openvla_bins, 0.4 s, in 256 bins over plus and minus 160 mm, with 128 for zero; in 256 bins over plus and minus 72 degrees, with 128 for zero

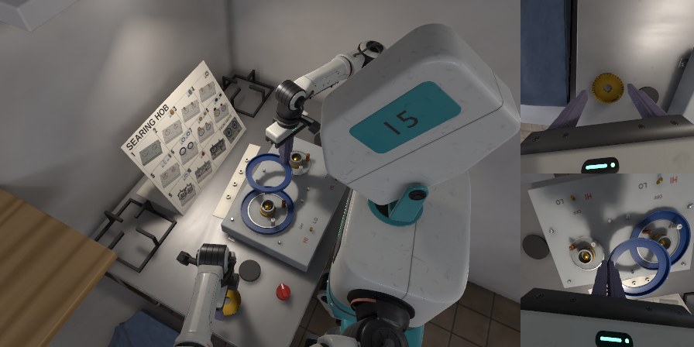R 76 -47 1138, 0 59 81, -72 56 -41, 3. L -94 331 979, 1 58 81, 21 -79 57, 93. Base. Camera 1032, -1 -58 -81

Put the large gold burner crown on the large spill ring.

178 82 151 129 127 126 0 128 128 128 128 128 128 186 128 128 128
